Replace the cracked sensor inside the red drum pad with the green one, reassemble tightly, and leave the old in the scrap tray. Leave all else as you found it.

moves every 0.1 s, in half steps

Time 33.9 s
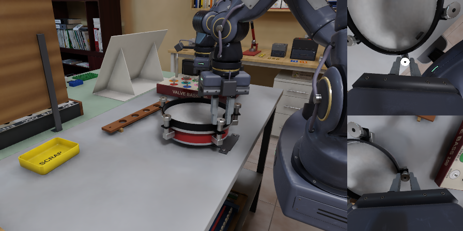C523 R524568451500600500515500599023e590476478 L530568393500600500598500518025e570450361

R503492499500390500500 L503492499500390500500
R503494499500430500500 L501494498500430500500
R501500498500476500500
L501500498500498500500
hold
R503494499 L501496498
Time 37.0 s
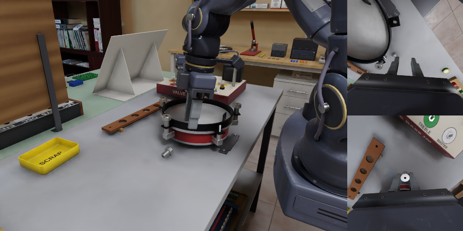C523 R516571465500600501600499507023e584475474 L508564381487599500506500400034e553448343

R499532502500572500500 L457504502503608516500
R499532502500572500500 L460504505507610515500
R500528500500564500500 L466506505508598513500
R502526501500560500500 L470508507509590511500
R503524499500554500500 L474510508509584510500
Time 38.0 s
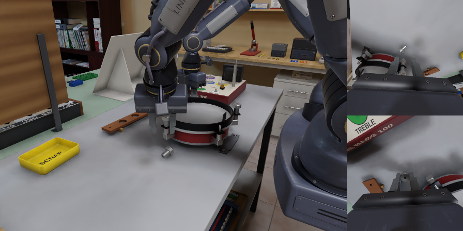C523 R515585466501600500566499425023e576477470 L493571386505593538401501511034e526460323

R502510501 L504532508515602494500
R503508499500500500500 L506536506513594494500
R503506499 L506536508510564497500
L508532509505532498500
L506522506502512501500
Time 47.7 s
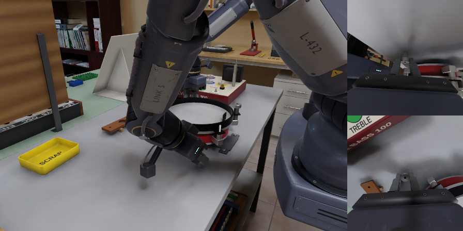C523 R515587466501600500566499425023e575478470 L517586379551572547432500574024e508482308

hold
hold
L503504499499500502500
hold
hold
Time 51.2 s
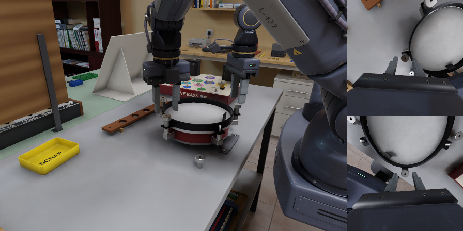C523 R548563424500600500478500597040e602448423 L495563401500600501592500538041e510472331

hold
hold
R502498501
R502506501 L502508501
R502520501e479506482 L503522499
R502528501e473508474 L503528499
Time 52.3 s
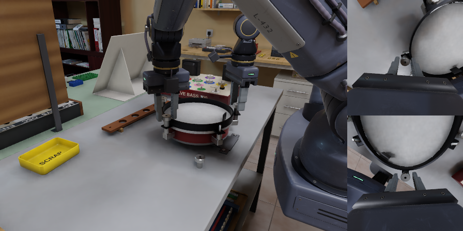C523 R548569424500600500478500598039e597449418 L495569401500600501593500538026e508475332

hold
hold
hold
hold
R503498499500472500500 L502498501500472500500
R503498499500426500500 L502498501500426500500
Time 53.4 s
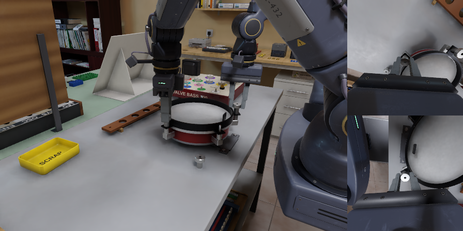C523 R548569424500600500402500521025e597449430 L495569401500600501504499600024e514468338

R501498498498380499500 L504498501500380500500
R501498498498380499500 L504498501500380500500
R501498498498382499500 L504498501498382499500
R501498498500382500500 L504498501498382499500
R501498498500380500500 L504498501500380500500
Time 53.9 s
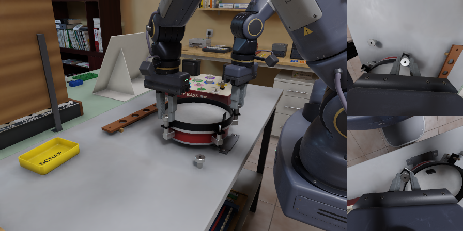C523 R548569424500600500440500420025e597451440 L495569401500600500411500546024e520464343

R501498498498382499500 L504498501500382500500
R501498498498380499500 L504498501500380500500
R501498498500380500500 L502498501500380500500
R501498498500384500500 L502498501500382500500
R501498498498382499500 L502498501500382500500
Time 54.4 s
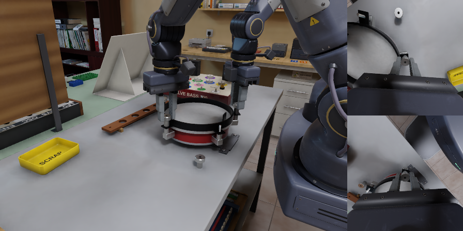C523 R548569424501600500545500411025e597454448 L495569401500600500420500441024e526460349

R501498498498378499500 L502498501500380500500
R501498498500382500500 L502498501500382500500
R501498498500382500500 L502498501500380500500
R501498498500380500500 L502498501500378500500
R501498498500378500500 L502498501500378500500
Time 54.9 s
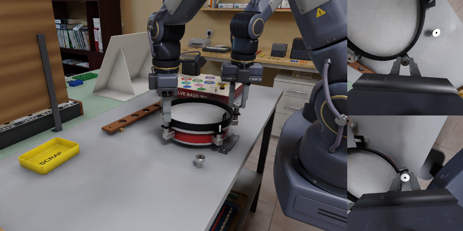C523 R548569425500600501600500502025e596457456 L495569401501600500520500402024e532458356

R501498498500382500500 L502498501500382500500
R501498498501382498500 L502498501500382500500
R501498498501378498500 L502498501500378500500
R501498498500382500500 L502498501500382500500
R503498499500380500500 L502498501500382500500
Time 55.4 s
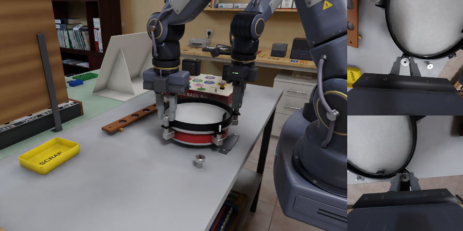C523 R548569424499600501541500591025e595461464 L495569401500600501597500475024e540457365

R503498499500380500500 L502498501498382499500
R503498499501384498500 L503498499498382499500
R503498499501384498500 L503498499500382500500
R503498499500406500500 L503498499500406500500e535512546
R503498499500454500500 L502498501500454500500
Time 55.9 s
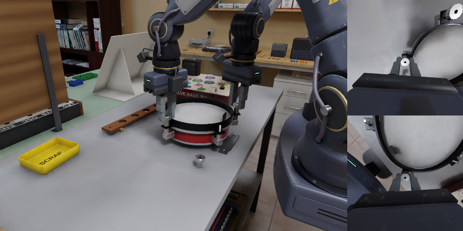C523 R548569424499600500442499582025e594467471 L495569401500600501570499571024e549459376

R503498499500488500500
hold
hold
R503498499500500500510 L502498501500502500511
R503498499500500500509
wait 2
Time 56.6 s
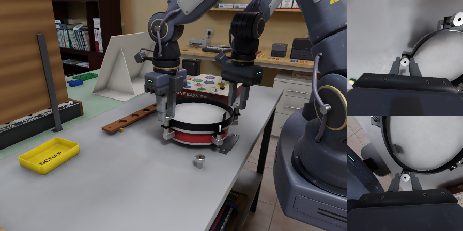C523 R548569424499600500438499578034e594467472 L495569401500600501566499575033e550460377

R500500500
hold
R501500498500528500500 L501500496500528500500
R503498499500576500500 L503500497500574500500
R501498498500608500500 L501498496500608500500
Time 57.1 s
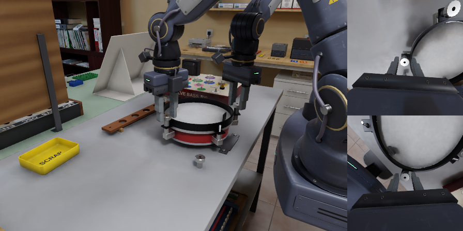C523 R548569424500600500460500592034e594466470 L495569401500600500583500556034e548459375

R501498498500618500500 L501498498500618500500
R501498498500620500500 L500498500500620500500
R503498499500620500500 L503498499500620500500
R503498499502618501500 L503498499500620500500
R503500499502618501500 L501498498500618500500
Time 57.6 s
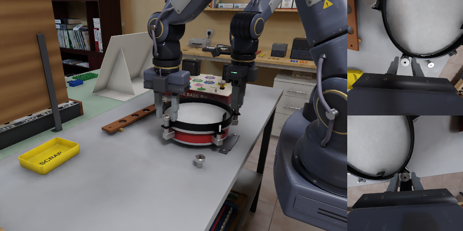C523 R548569424500600500565500576034e595460461 L495569401500600500586500449034e540457364

R501500498500618500500 L501498498500616500500
R501498498500620500500 L503500499501620498500
R503498499500618500500 L503500499501618498500
R502498501500620500500 L501498498500618500500
R500498500500618500500 L501498498500618500500
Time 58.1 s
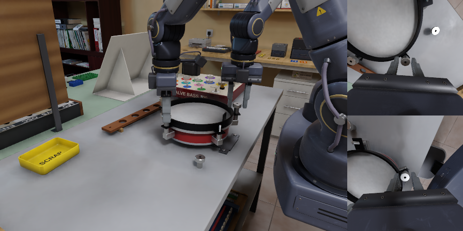C523 R548569424500600500597500474034e596456454 L495569401500600500491500400034e532458356

R501500498500618500500 L503498499500618500500
R501500498500618500500 L503498499500618500500
R503498499500620500500 L503500499500620500500
R503498499500620500500 L500500500501620498500
R503500499500618500500 L500498500500618500500
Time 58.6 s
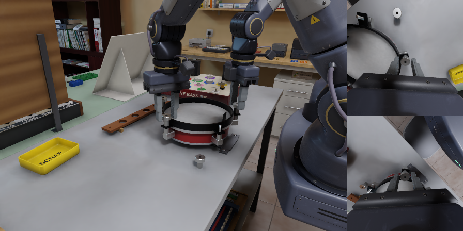C523 R548569424500600499520499402034e597453446 L495569401500600500407500463034e525461349

R503500499500622500500 L503498499500622500500
R503498499500618500500 L503500499500618500500
R502498501500620500500 L503500499500620500500
R500500500500618500500 L502500501500618500500
R501500498500618500500 L502498501500618500500
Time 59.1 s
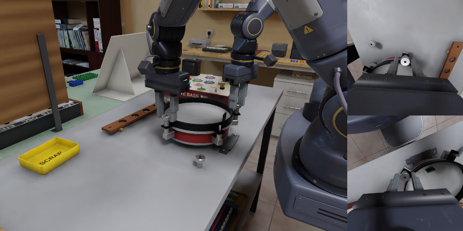C523 R548569424500600499420499441034e597450438 L495569401500600500427500569034e519464343

R503498499500618500500 L500498500500618500500
R503498499500618500500 L501498498500618500500
R502498501500620500500 L503498499500620500500
R502500501500618500500e499498466 L503500499500618500500
R502500501500618500500 L502500501500618500500
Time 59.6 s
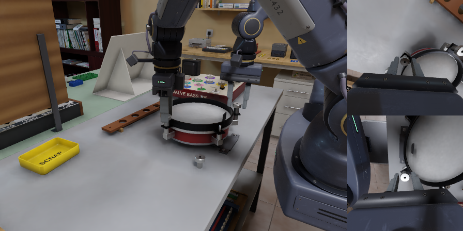C523 R548569424500600500411500546034e597449428 L495569401500600500530500595034e514469337

R503500499500592500481 L502498501500592500480
R501498498502546501500 L502498501502548501500
hold
R502498501500500500500
hold
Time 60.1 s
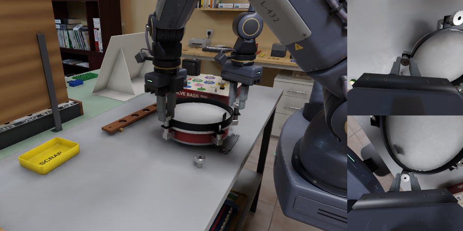C523 R548569424500600500438499579025e597449423 L495569401499600501567500574024e512471335

hold
R502498501500472500500 L502498501500472500500
R502498501500426500500 L502498501500424500500
R502498501498392499500 L502498501500392500500
R502498501498384499500 L502498501500384500500
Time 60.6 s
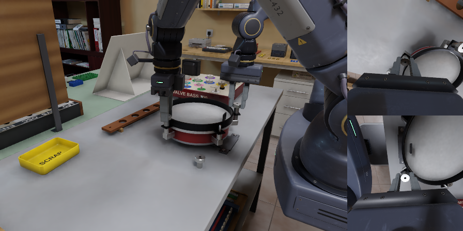C523 R548569424500600500405500532025e597449428 L495569401499600500515500599024e514468338

R502498501500378500500 L502498501500378500500
R502498501500378500500 L502498501500380500500
R499498502500378500500 L502498501500380500500
R499498502500380500500 L502498501500380500500
R499498502500380500500 L502498501500378500500
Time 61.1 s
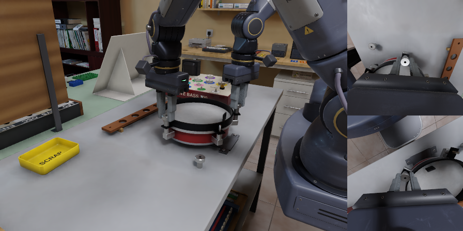C523 R549569424500600500430500429025e597451438 L495569401500600500417500556024e520464343

R498498499500378500500 L502498501500378500500
R498498499500378500500 L502498501500380500500
R498498499500380500500 L502498501500382500500
R498498499500382500500 L502498501500382500500
R498498499500380500500 L502498501500380500500
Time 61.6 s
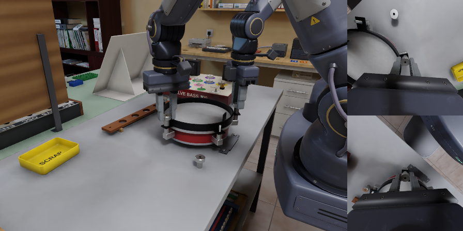C523 R549569425501600500534500406025e597453447 L495569401500600500413500450024e526460349

R499498497497380501500 L502498501500380500500
R499498497498378499500 L502498501500378500500
R499498497498378499500 L502498501500380500500
R499498496498380499500 L502498501500382500500
R499498496498382499500 L502498501500382500500
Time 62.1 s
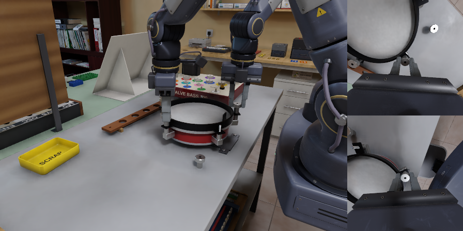C523 R548569425501600501600500491025e596456454 L495569401501600500508500400024e532458356

R499498496498378499500 L502498501500378500500
R501498496498382499500 L502498501500382500500
R501498496498378499500 L502498501500378500500
R501498496500382500500 L502498501498382499500
R501498496500380500500 L502498501498380499500
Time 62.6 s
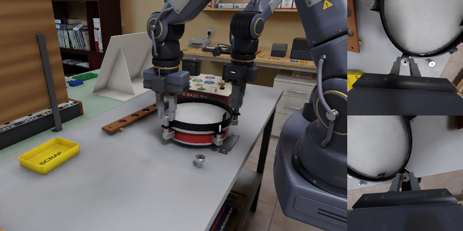C523 R548569425500600501552500585025e595460462 L495569401501600500593500464024e540457364

R503498497500382500500 L502498501500382500500
R503498497500380500500 L502498501500380500500
R503498499501380498500 L502498501500382500500
R503498499501380498500 L502498501500382500500
R503498499500408500500 L502498501500410500500
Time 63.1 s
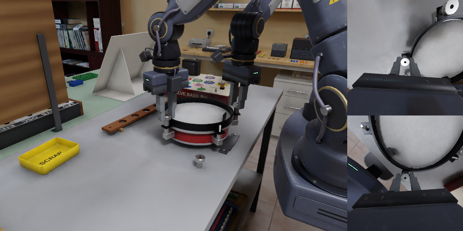C523 R548569424499600500447499585025e594466470 L495569401500600501574499567023e549459375

R503498499500456500500 L502498501500456500500
hold
hold
R502500501500500500510 L502498501500502500511
R502500501500500500509
hold
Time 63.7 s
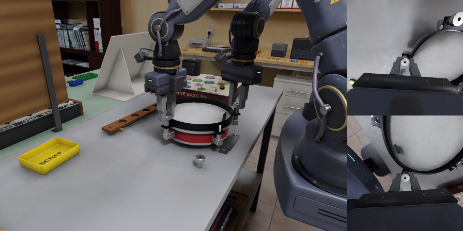C523 R548569424499600500438499578025e594468472 L495569401500600501566499575025e550460377

hold
hold
R503498499
R503498499500510500500 L503500497500508500500
R501498498500550500500 L503500497500550500500
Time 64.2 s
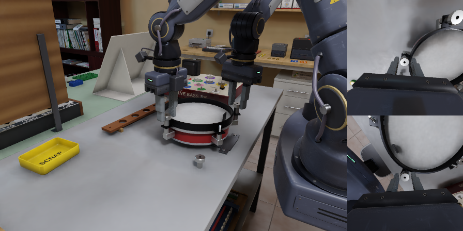C523 R548569425499600500444500583034e594467472 L495569401500600501572500570034e550460377

R501498498500594500500 L501498498500594500500
R501498496500614500500 L501498498500614500500
R501500498500618500500 L501498498500618500500
R503500499500618500500 L501498498500618500500
R501498498500620500500 L501498498500620500500
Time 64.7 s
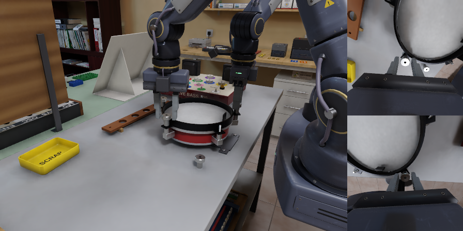C523 R548569424500600500546500589034e595462464 L495569401500600500595500470034e542457367

R503498499502618501500 L503500499500618500500
R501498498502618501500 L503500499500618500500
R503498499500618500500 L503498499500616500500
R503498499500620500500 L503498499500618500500
R502500501500618500500 L501498498500618500500
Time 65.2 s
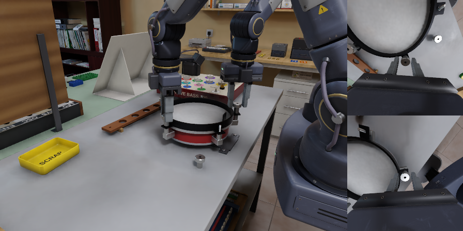C523 R548569424500600500600500497034e596457456 L495569401500600500515500401034e534458358

R500498500500620500500 L501500498500622500500
R501498498500620500500 L503500499501620498500
R501498498500620500500 L503498499500618500500
R503500499500618500500 L500498500500618500500
R503500499500618500500 L503498499500618500500
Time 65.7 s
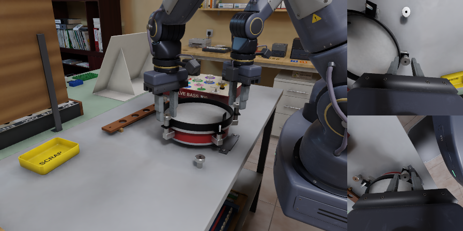C523 R548569424501600500540499408034e597454449 L495569401500600500417500445034e527460351

R503498499500618500500 L503500499500618500500
R502498501500618500500 L503500499500618500500
R502500501500620500500 L500500500500620500500
R501500498500618500500 L500498500500620500500
R501498498500618500500 L503498499500618500500
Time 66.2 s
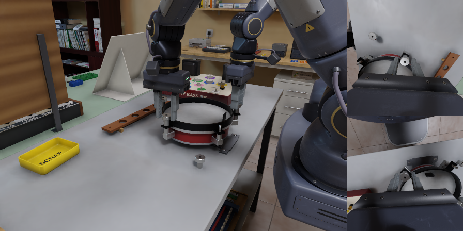C523 R548569424500600499436499423034e597451441 L495569401500600500413500550034e521463344

R503498499500620500500 L503498499500620500500
R502500501500622500500 L503500499500622500500
R502500501500620500500 L502500501500618500500
R503498499500618500500e498496468 L502498501500618500500
R503498499500618500500 L502498501500620500500
